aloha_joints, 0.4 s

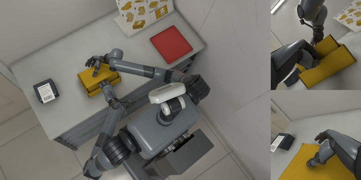R joints 27 16 -38 81 37 -47 68, 616 44 111, -13 77 -63, 94 -11 -33, 83, tips 19 -3 124, 28 97 125, 6 97 125, -17 95 121. L joints 1 33 -53 115 123 51 -98, 476 30 96, 66 -8 -74, -74 9 -67, 5, tips 16 -37 123, 25 -59 124, 6 -57 123, -14 -59 121. Torso joints 779. Base. Camera -35 257 1572, 24 -23 -94, -61 -79 4
[0.017, 0.572, -0.926, 2.012, 2.147, 0.886, -1.702, 0.05, 0.016, -0.037, 0.123, 0.025, -0.059, 0.124, 0.006, -0.057, 0.123, -0.014, -0.059, 0.121, 0.467, 0.271, -0.668, 1.411, 0.652, -0.815, 1.192, 0.86, 0.019, -0.003, 0.124, 0.028, 0.097, 0.125, 0.006, 0.097, 0.125, -0.017, 0.095, 0.121, 0.779, 0.000, 0.000, 0.000]

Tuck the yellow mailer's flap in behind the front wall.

[-0.056, 0.666, -0.920, 2.133, 2.133, 0.901, -1.694, 0.11, 0.016, -0.037, 0.123, 0.025, -0.059, 0.124, 0.006, -0.069, 0.126, -0.013, -0.059, 0.121, 0.426, 0.265, -0.681, 1.433, 0.567, -0.766, 1.203, 0.88, 0.013, -0.004, 0.123, 0.028, 0.096, 0.125, 0.006, 0.097, 0.125, -0.017, 0.096, 0.121, 0.779, 0.000, 0.000, 0.000]
